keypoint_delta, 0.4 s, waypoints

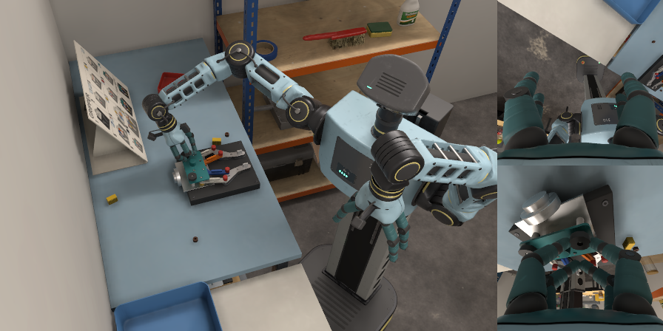R -171 1277 1144, 42 91 -2, 3 0 100, 23, tips 19 -20 131, 19 20 131, -19 7 127, -19 -7 127. L 259 843 555, 0 100 0, -74 0 67, 112, tips 19 66 131, 19 -66 131, -19 -66 131, -19 66 131. Base. Camera 1375, 2 76 65, 100 -2 0

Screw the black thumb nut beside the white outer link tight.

R520500531417500445465499382t500505498i500492498m500504502r500496501 L500500500 B500500500
